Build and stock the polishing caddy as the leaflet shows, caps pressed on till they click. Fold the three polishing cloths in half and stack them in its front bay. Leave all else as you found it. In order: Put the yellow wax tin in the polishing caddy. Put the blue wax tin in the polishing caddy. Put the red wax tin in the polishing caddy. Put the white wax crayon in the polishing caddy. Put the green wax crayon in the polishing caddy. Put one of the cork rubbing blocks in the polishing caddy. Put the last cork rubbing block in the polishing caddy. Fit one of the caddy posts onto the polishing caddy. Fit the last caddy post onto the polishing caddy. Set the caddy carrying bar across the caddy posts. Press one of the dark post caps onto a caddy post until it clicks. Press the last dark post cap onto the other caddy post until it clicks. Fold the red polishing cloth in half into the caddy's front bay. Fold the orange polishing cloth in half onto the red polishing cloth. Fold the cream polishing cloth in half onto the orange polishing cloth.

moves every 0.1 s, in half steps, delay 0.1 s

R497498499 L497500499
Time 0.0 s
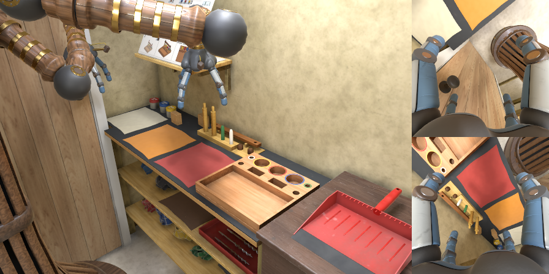C527 R489612555500600500425500566196t500390679i609500679m500609679r391500679e506536453 L367609598500600500576500435195t500610679i610500679m500390679r390500679e390578505

E491500
E468499
E435497
E402496
E377495
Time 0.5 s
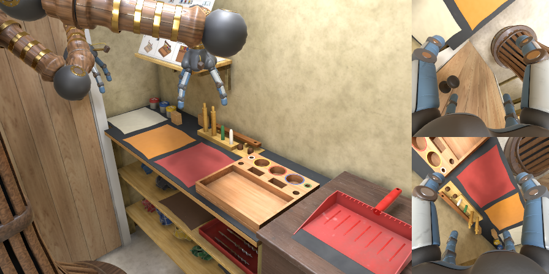C527 R489612555500600500425500566196t500390679i609500679m500609679r391500679e506536453 L367609598500600500576500435195t500610679i610500679m500390679r390500679e390578504

E364494
E366494
E383495
E413497
E449498
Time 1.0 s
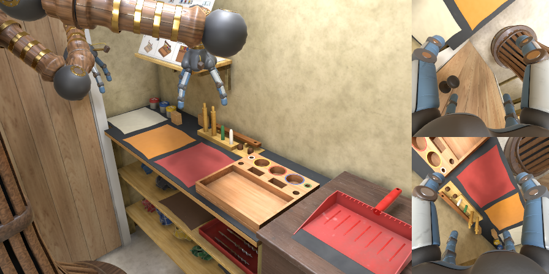C527 R489612555500600500425500566196t500390679i609500679m500609679r391500679e506536453 L367609598500600500576500435195t500610679i610500679m500390679r390500679e390578504

hold
hold
hold
hold
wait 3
B502494498
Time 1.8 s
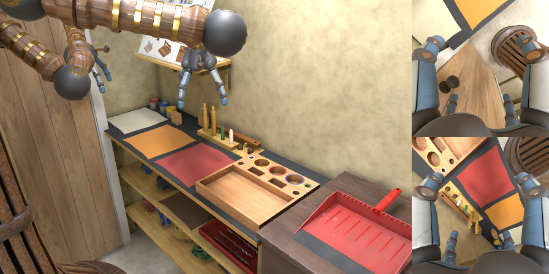C527 R489612555500600500425500566196t500390679i609500679m500609679r391500679e506536453 L367609598500600500576500435195t500610679i610500679m500390679r390500679e390578504

B504486494
B507476491
B509467487
B512459484
B513454482
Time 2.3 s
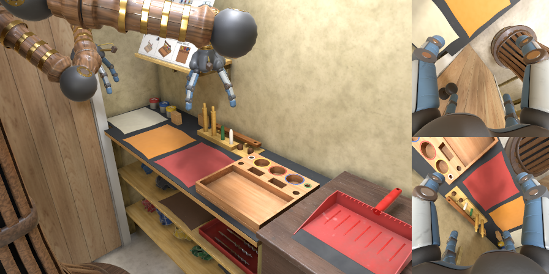C527 R499611548500600500426501568196t500390679i609500679m500609679r391500679e514536444 L379609593500600500574500433195t500610679i610500679m500390679r390500679e400577499

B514450481
B515448479
B515447478
B515448479
B514450481
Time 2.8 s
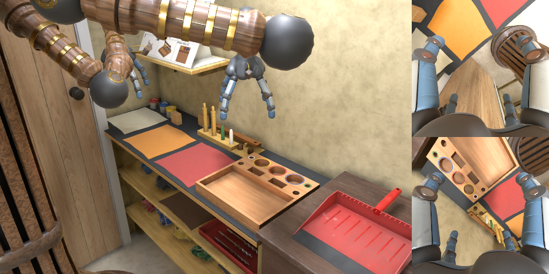C527 R531612522500600500432500573196t500390679i609500679m500609679r391500679e537536418 L414609577500600500568500427195t500610679i610500679m500390679r390500679e427578481

B513454482
B511460484
B509467487
B507476490
B505485493
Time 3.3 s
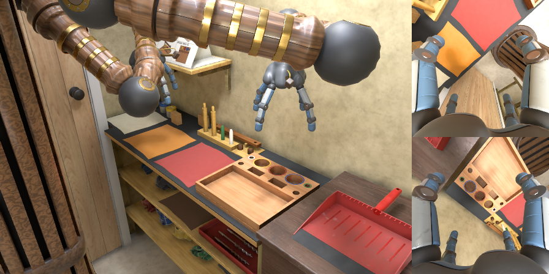C527 R556612498499600500436500577196t500390679i609500679m500609679r391500679e555536395 L443609560499600500564501423195t500610679i610500679m500390679r390500679e449578465

hold
hold
hold
hold
hold
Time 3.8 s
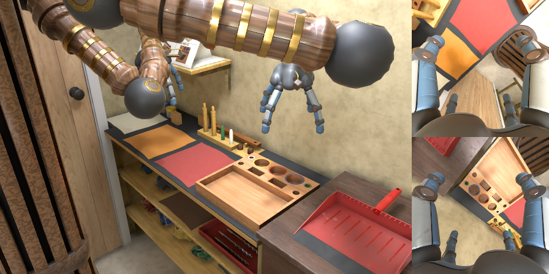C527 R559611495500600500437500578196t500390679i609500679m500609679r391500679e558536391 L446609559500600500563500422195t500610679i610500679m500390679r390500679e453578463

hold
hold
hold
hold
E502500
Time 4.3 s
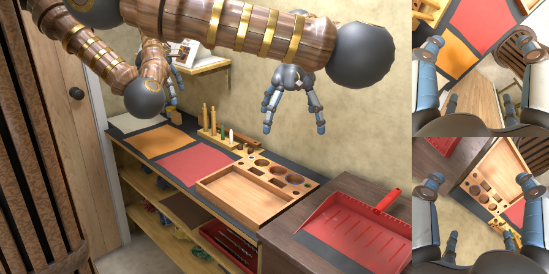C527 R559612494500600500437500578196t500390679i609500679m500609679r391500679e558537391 L447609558500600500563500422195t500610679i610500679m500390679r390500679e453578462

E517502
E544504
E578508
E609510
R498498500 E628512
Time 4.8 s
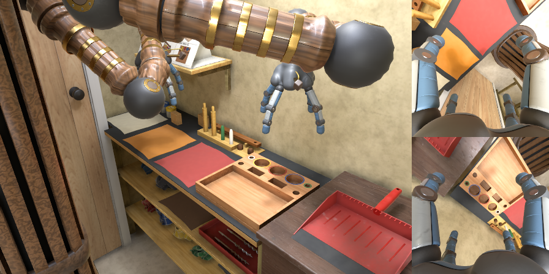C527 R559612495500600500437500578196t500390679i609500679m500609679r391500679e558536391 L447609558500600500563500422195t500610679i610500679m500390679r390500679e453578462

E634512
E624512
E600509
E565506
hold
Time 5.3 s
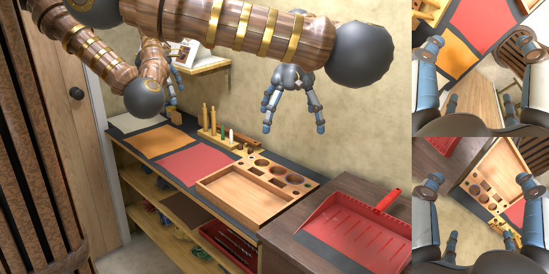C527 R559612495500600500437500578196t500390679i609500679m500609679r391500679e558536391 L447609558500600500563500422195t500610679i610500679m500390679r390500679e453578462

hold
hold
hold
hold
hold
R500498494 L495508506503498497500t500499500i499500500m500501500r501500500
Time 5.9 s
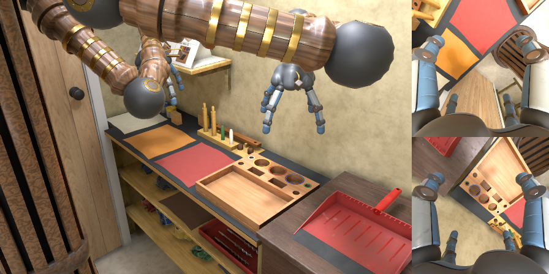C527 R559612495500600500437500578196t500390679i609500679m500609679r391500679e558536391 L447609558500600500563500422195t500610679i610500679m500390679r390500679e453578462

R504498487500498500500 L491516513507494496500t500493500i493500500m500507500r507500500
R508500480500496500500 L484526520511490494500t500488500i488500500m500512500r512500500
R512500476500494500500 L480534528514488491500t500489500i488500500m500512500r512500500
R516500468500494500500 L479542538518484489500t500492500i489500500m500511500r511500500
R520500464500494500500 L476548546521482489500t500495500i489500500m500511500r511500500
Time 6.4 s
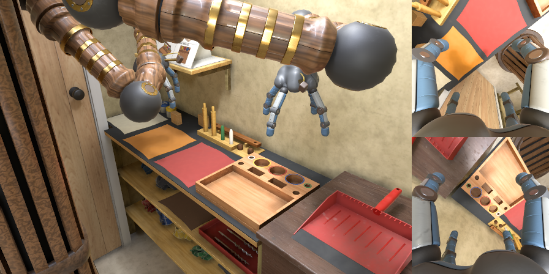C527 R562612491500600500435500576196t500390679i609500679m500609679r391500679e557536387 L445615563504600507568503427178t500599679i599500679m500402679r402500679e450580460

R521500462500492500500 L474552552522482488500t500495500i489500500m500511500r511500500e466528490
R520500464500492500500 L475552556521482487500t500494500i489500500m500511500r511500500e447548495
R518500463499494499500 L477552560521480487500t500493500i489500500m500511500r511500500e429560503
R520498461499494499500 L475550565522482488500t500492500i489500500m500511500r511500500e411570508
R520500464500492500500 L477548569522484488500t500491500i488500500m500511500r512500500e399576515
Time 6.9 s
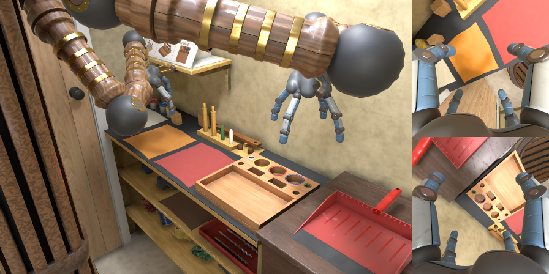C527 R568613480499600500430500572196t500390679i609500679m500609679r391500679e555535377 L440629578512596527581507441152t500589679i583500679m500418679r417500679e438590459

R521500462500492500500 L477544572522484488500t500491500i488500500m500512500r512500500e409564522
R520500461500492500500 L479540576519486488500t500491500i488500500m500512500r512500500e420552527
R520500461500494500500 L482536579519486488500t500491500i488500500m500512500r512500500e447536530
R520502464500494500500 L483532580518488489500t500491500i488500500m500512500r512500500e469526531
R521502462499492499500 L486530580518488489500t500490500i488500500m500512500r512500500e456532538
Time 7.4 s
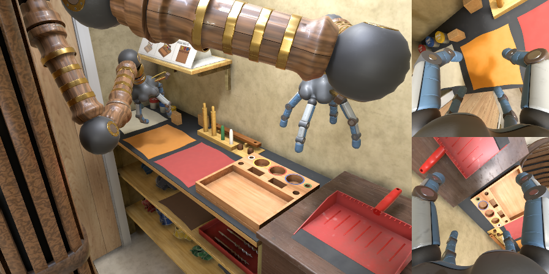C527 R574613470499600500425499566196t500390679i609500679m500609679r391500679e552534368 L435640598516587546589507455121t500575679i565500679m500435679r435500679e417605466

R521500462500492497500 L489528582518488489500t500488500i488500500m500512500r512500500e454532544
R520498461501494499500 L490526584517490491500t500488500i494500500m500506500r506500500e451532550
R520498461500494500500 L493524584514492491500t500488500i495500500m500505500r505500500e446532559
R520500461499492499500 L497522585512492492500t500492500i499500500m500501500r501500500e449530564
R520500464499492499500 L503522585511494494500t500494498i488500497m500512497r512500497e438528573
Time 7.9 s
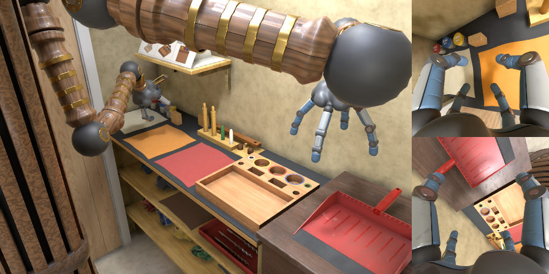C527 R581614459500600500421499561196t500390679i609500679m500609679r391500679e548532360 L432648621517578560594505466091t500558679i552500679m500448679r448500679e404614479

R520500464500492500500 L506522585510494493500t500497500i499500500m500501500r501500500e434526580
R520500464500492500500 L510520586510496493500t500496499i496500499m500504499r504500499
R520500461500494500500 L513518583507496493500t500489498i489500497m500511497r511500497
R519500465500494500500e494490486 L514516573504498496500t500498501i503500501m500497501r497500501
R514500470500494500500 L515514563503500497500t500501501
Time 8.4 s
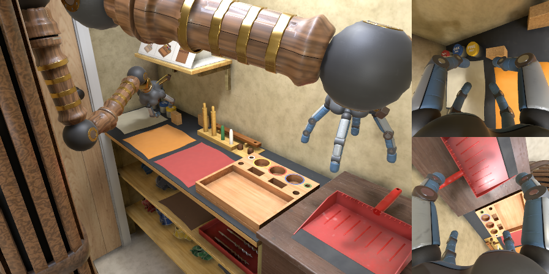C527 R587614449500600500416500554196t500390679i609500679m500609679r391500679e545531354 L435653645518572567596502472074t500549678i544500678m500455678r456500678e388620502

R510498477499496499500 L515510552503500497500i509500502m500491502r491500502
R508498483499498499500 L513506539503500497500
R505498486500498500500 L508504527
R504498490 L505502518
L502500510
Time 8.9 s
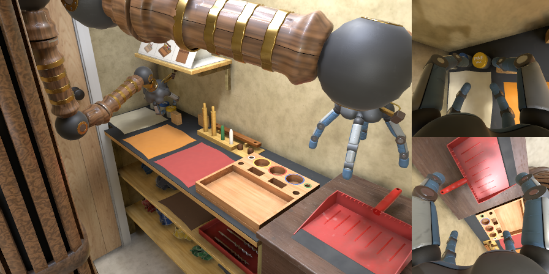C527 R591615443500600500414500551196t500390679i609500679m500609679r391500679e543530351 L439656658518571568596501473080t500550679i549500679m500450679r451500679e375619520

R497498500
hold
hold
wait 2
R496496499 L496500499
hold
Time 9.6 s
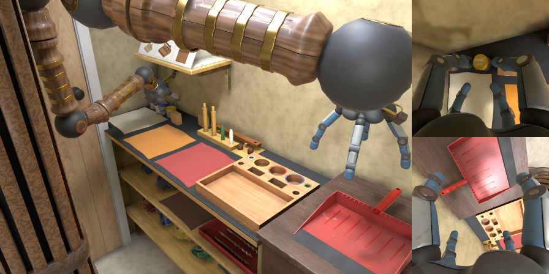C527 R591615442500600500414500551196t500390679i609500679m500609679r391500679e543530350 L440656659519571568596501473080t500550679i550500679m500450679r451500679e374619522

R494496500
hold
hold
hold
Lr507500502
hold
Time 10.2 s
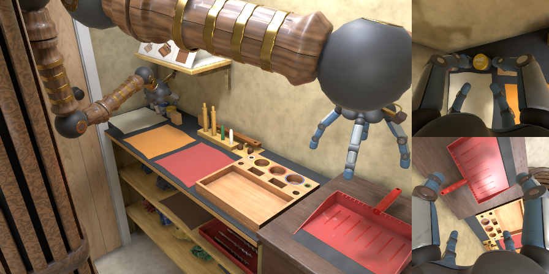C527 R591614442500600500414500551196t500390679i609500679m500609679r391500679e543529350 L439656659519571568596501473080t500550679i550500679m500450679r451500679e374619522

Lr515500495
Lr515500495
Lr515500495
Lr514500494
Lr514500493
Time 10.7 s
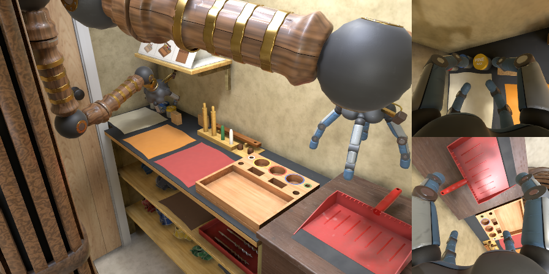C527 R591614442500600500414500551196t500390679i609500679m500609679r391500679e543529350 L439656659519571568596501473080t500550679i550500679m500450679r470500675e374619522

Lr514500493
Lr513500492
Lr513500492
Lr512500491
Lr512500491
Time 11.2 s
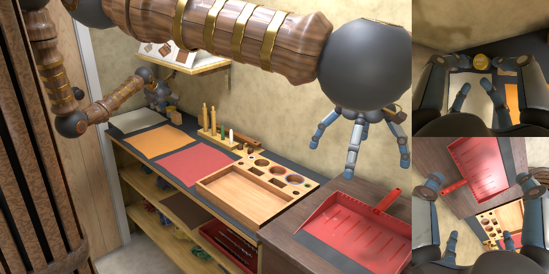C527 R591614442500600500414500551196t500390679i609500679m500609679r391500679e543529350 L439656659519571568596501473080t500550679i550500679m500450679r490500664e374619522

Lt500487500i511500500m500489500r511500490
Lt500490503r511500490
Lt500488501i511500500m500489500r510500489
Lt500479493r509500489
Lt500474488r509500489
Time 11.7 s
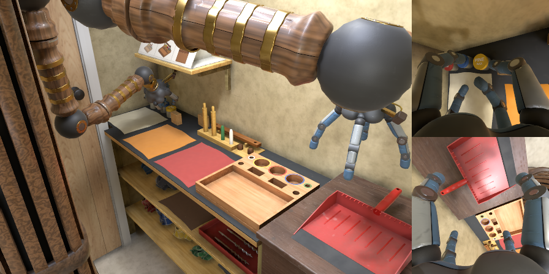C527 R591614442500600500414500551196t500390679i609500679m500609679r391500679e543529350 L439656659519571568596501473079t500538681i560500679m500439679r506500649e374619522

Lt500476488r508500489
Lt500480490r508500488
Lt500483491r507500488
Lt500484490r506500488
Lt500484489r506500488
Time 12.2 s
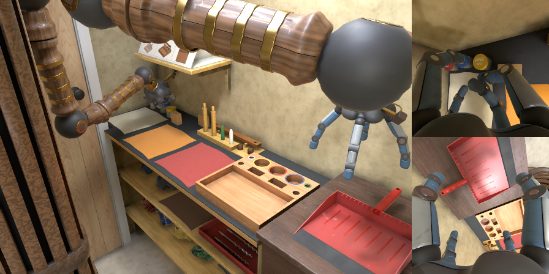C527 R591614442500600500414500551196t500390679i609500679m500609679r391500679e543529350 L439656659519571568596501473044t500502663i562500679m500438679r518500631e374619522

Lt500485489r505500488
Lt500486488r505501488
Lt500486487r505502490
Lt500508509i490500500m500510500
Lt500517512
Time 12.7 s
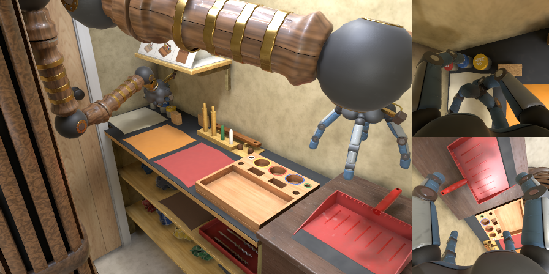C527 R591614442500600500414500551196t500390679i609500679m500609679r391500679e543529350 L439656659519571568596501473030t500488654i562500679m500438679r525497615e374619522

Lt500516511i490500500m500510500
Lt500511503i494500500m500509500
Lt500511503m500506500
Lt500511503
Lt500512503
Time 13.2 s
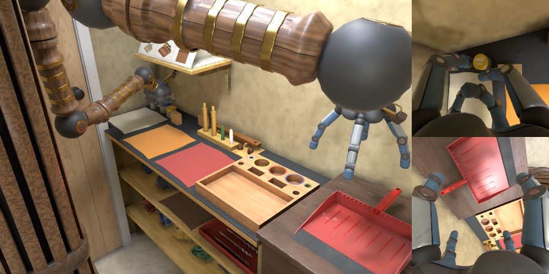C527 R591614442500600500414500551196t500390679i609500679m500609679r391500679e543529350 L439656659519571568596501473037t500509667i550500679m500452679r526500614e374619522

Lt500519508
Lt500521509
Lt500521508
Lt500519504
Lt500513502
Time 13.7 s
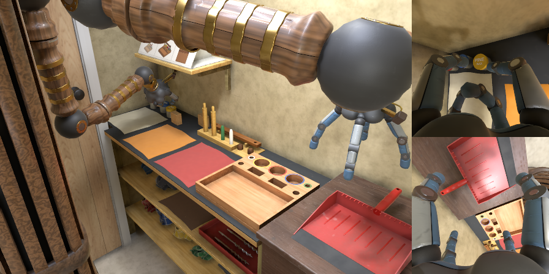C527 R591614442500600500414500551196t500390679i609500679m500609679r391500679e543529350 L439656659519571568596501473065t500537678i550500679m500453679r526500614e374619522

hold
L497502503
L501514514
L502528527
L504532534
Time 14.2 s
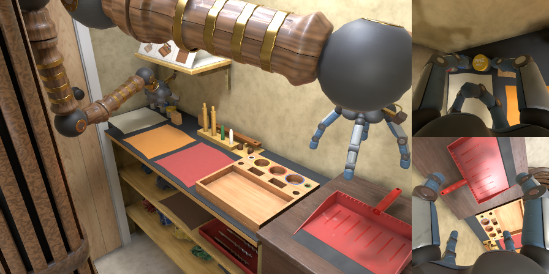C527 R591614442500600500414500551196t500390679i609500679m500609679r391500679e543529350 L440658661519571568596501473075t500547679i550500679m500453679r526500614e373619524

L507532534e477486555
L505532532e479486555
L505532532
L505532532
L504530531
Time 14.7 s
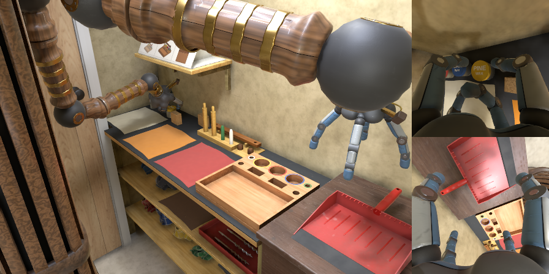C527 R591614442500600500414500551196t500390679i609500679m500609679r391500679e543530350 L443667671518571568596501473075t500547679i550500679m500453679r526500614e368616537

L501518517
L499504504
hold
hold
hold
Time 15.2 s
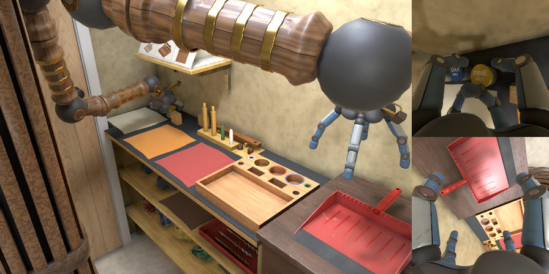C527 R591614442500600500414500551196t500390679i609500679m500609679r391500679e543530350 L443671674519571568596501473075t500547679i550500679m500453679r526500614e368614542

hold
Lt500496502m500504501
hold
Lt500496502
Lt500495502m500504501
Lt500495502m500504501
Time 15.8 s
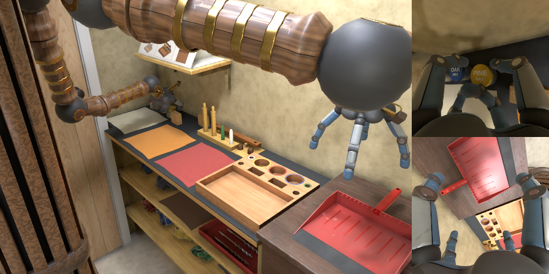C527 R591614442500600500414500551196t500390679i609500679m500609679r391500679e543530350 L443671674519571568596501473067t500543681i550500679m500456680r526500614e368614542

Lt500495501
Lt500493500m500504501
Lt500491499m500504501
Lt500491499
Lt500491498m500504500
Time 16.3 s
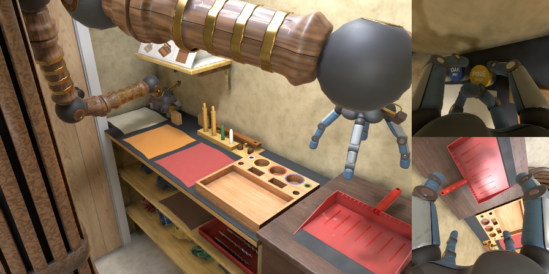C527 R591614442500600500414500551196t500390679i609500679m500609679r391500679e543530350 L443671674519571568596501473052t500533683i550500679m500461682r526500614e368614542

Lt500489497m500504501
Lt500487496m500504501
L497498500t500486495
L496490496t500485493
L491478492t500484492
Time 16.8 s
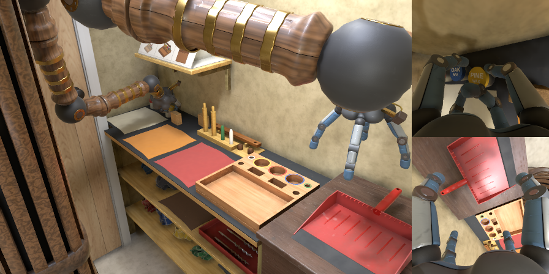C527 R591614442500600500414500551196t500390679i609500679m500609679r391500679e543530350 L443670674519571568596501473050t500525681i550500679m500456685r526500614e368614542

L486464479t500484491m500510497
L479454467e500512459
L469450452
L462450441
L466460433
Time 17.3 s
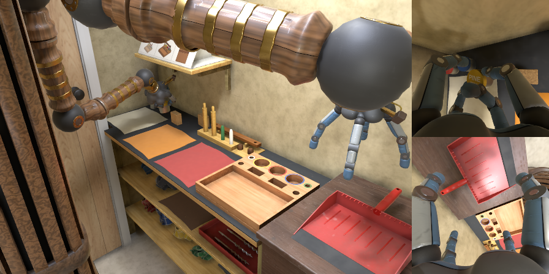C527 R591614442500600500414500551196t500390679i609500679m500609679r391500679e543529350 L438659665519571568596500473049t500517677i550500679m500449686r526500614e369617531

L472468433
L483476427500500500500
L491482418500504500500e577496394
L500488412500506500500e568490397
L507492411499508501500e560484403
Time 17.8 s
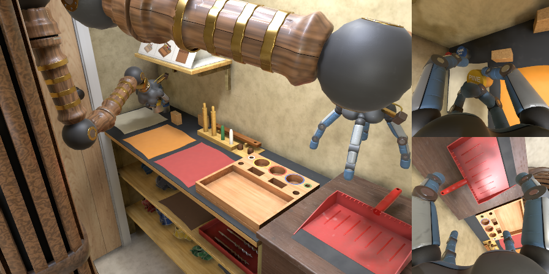C527 R591615442499600500414500551196t500390679i609500679m500609679r391500679e543529350 L433652645522570568595500470049t500517677i550500679m500449686r526500614e388620501

L514492412499510501500
R497496500 L519492414499512501500
L525496417500512500500
L530496418500514500500
L537496419499514501500
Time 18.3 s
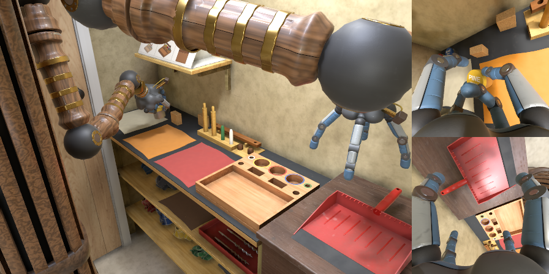C527 R591614442500600500414500551196t500390679i609500679m500609679r391500679e543529350 L439650621529570565592500460049t500517677i550500679m500449686r526500614e400614476

L544496423499512501500e515474437
L550498429500514500500e512474443
L553498432500514500500
L553496434500514500500
L554496433499516499500
